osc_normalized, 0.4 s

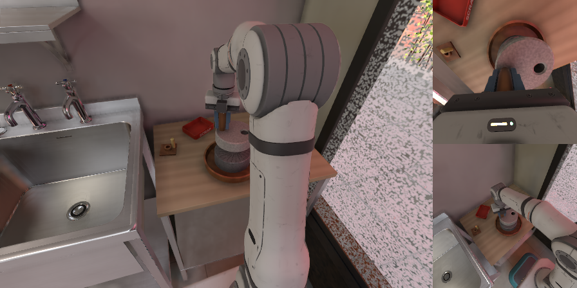R 552 -80 984, -1 1 -100, -45 -89 0, 27. Base. Camera 6 124 1409, 71 -24 -66, -31 -95 0

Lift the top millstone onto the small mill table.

[-0.106, -0.408, -0.044, 0.000, 0.000, 0.000, 1.00, 0.000, 0.000, 0.000]
